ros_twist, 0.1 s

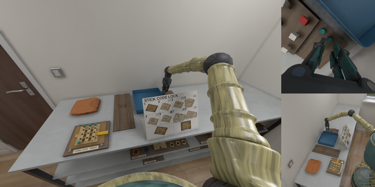R 908 -529 897, -1 0 -100, 94 35 -1, 22. Base. Camera 135 -24 1501, 77 -21 -60, -27 -96 0

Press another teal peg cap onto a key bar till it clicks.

twist: {linear: {x: -0.002, y: -0.002, z: -0.064}, angular: {x: 0.00, y: 0.00, z: 0.00}}
gripper: {position: 0.022}
cmd_vel: {linear: {x: 0.000, y: 0.000}, angular: {z: 0.00}}
